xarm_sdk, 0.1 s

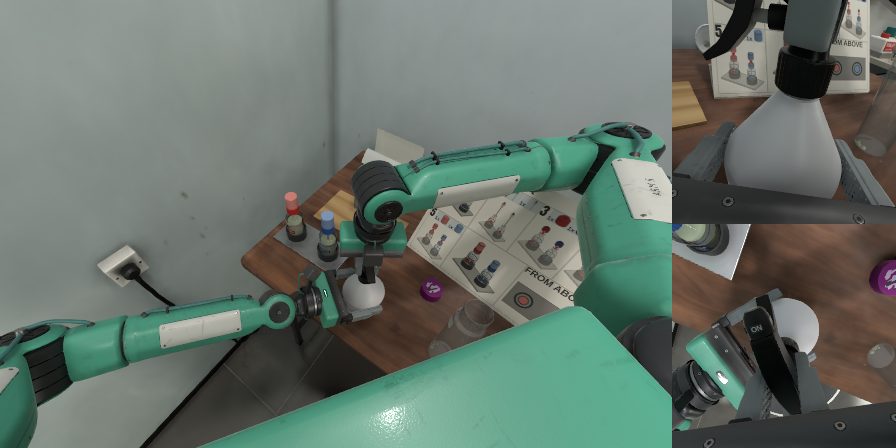R 394 -179 179, 0 0 -100, -33 -94 0, 22. L 395 -190 78, 0 -98 -21, -100 0 0, 90. Base. Head -18 49. Camera 129 -26 669, 62 -20 -76, -31 -95 0
right.set_servo_cartesian([393.8, -179.0, 179.0, -179.9, 0.1, -19.2])
right.set_gripper_position(167)
left.set_servo_cartesian([394.5, -189.5, 78.2, -179.2, -77.8, -90.9])
left.set_gripper_position(698)
base.move(0.0, 0.0, 0.0)
head.move(-18.3, 49.4)

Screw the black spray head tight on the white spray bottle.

right.set_servo_cartesian([394.0, -179.2, 178.2, -180.0, 0.1, -20.5])
right.set_gripper_position(4)
left.set_servo_cartesian([397.5, -188.4, 76.7, -180.0, -78.0, -88.8])
left.set_gripper_position(669)
